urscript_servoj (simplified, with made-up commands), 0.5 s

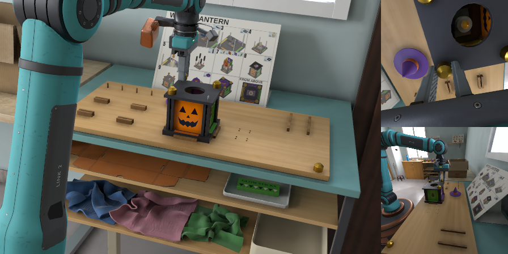R joints 4 11 91 0 78 -97, 762 -45 165, 0 0 -100, -100 -6 0, 24. Camera -422 -457 607, 86 27 -44, 33 -94 7
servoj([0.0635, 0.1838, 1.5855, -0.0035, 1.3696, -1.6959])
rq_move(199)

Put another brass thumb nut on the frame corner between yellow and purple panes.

servoj([0.0631, 0.1853, 1.5970, -0.0033, 1.3565, -1.6956])
rq_move(255)
